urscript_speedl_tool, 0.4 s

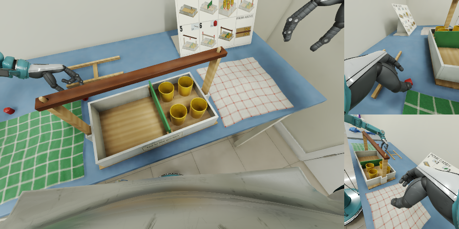R 348 225 346, -25 91 -34, -81 0 58, 52, tips 15 13 124, 21 80 125, 4 80 125. L -392 432 351, 48 82 -31, -54 0 -84, 26, tips 15 -18 124, 15 -75 125, 6 -44 75. Base. Camera 492, 0 88 47, 100 0 0

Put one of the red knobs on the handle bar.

speedl(in_tool([0.000, 0.000, 0.000, 0.00, 0.00, 0.00]), a=5) # right
rq_move(117) # right
set_thumb([0.000, 0.000, 0.000]) # right
set_index([0.000, 0.000, 0.000]) # right
set_middle([0.000, 0.000, 0.000]) # right
speedl(in_tool([-0.004, 0.003, 0.011, 0.00, 0.00, 0.00]), a=5) # left
rq_move(185) # left
set_thumb([0.000, 0.000, 0.000]) # left
set_index([0.000, 0.000, 0.000]) # left
set_middle([0.000, 0.000, 0.000]) # left
set_base([0.000, 0.000, 0.000])
